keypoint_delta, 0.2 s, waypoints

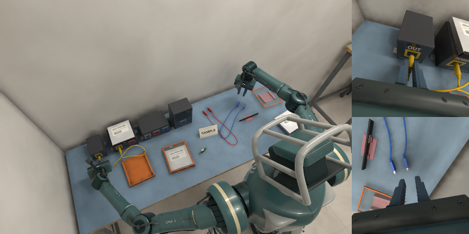R 359 1112 902, -1 100 0, -87 -1 50, 23. L -452 1153 491, -31 59 74, 92 -1 40, 11. Base. Camera 1196, -3 83 55, 100 4 0

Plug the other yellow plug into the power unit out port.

R499501501501499499501499499 L497500506491500497510500505 B500500500
